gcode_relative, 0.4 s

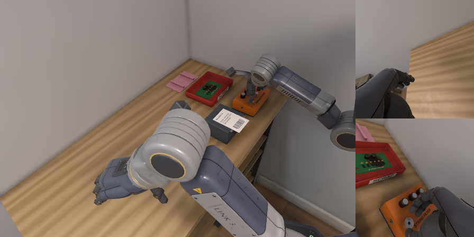R 333 -412 95, 0 0 -100, 6 -100 0, 28, tips 13 25 124, 24 69 125, 6 69 125, -10 42 58, -22 41 53. L 553 154 277, 0 0 -100, -100 0 0, 96, tips 15 12 123, 21 -106 124, 4 -106 125, -13 -107 122, -28 -104 102. Base. Camera 377 324 697, 25 -66 -71, -96 -27 -9

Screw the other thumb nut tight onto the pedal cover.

T1 G91 G1 X73.0 Y10.2 Z11.5 A-0.1 B-0.2 C12.1 S30.3
T1 M100 (thumb) 1.1 0.3 1.0
T1 M100 (index) 0.0 1.1 0.0
T1 M100 (middle) 0.0 0.2 1.0
T1 M100 (ring) 0.1 -0.5 4.8
T1 M100 (little) -0.1 -0.6 4.1
T2 G91 G1 X0.4 Y0.2 Z-0.2
